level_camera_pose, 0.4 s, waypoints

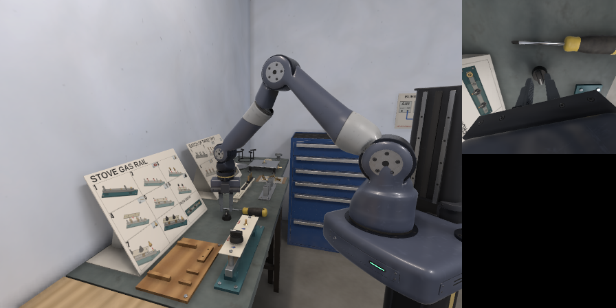R -26 392 856, -1 100 0, 100 1 -5, 25. Base. Camera 438, 0 20 98, 100 2 0
R493598464499600500600501495025 B500500500

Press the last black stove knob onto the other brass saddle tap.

R494602464499600500600501493025
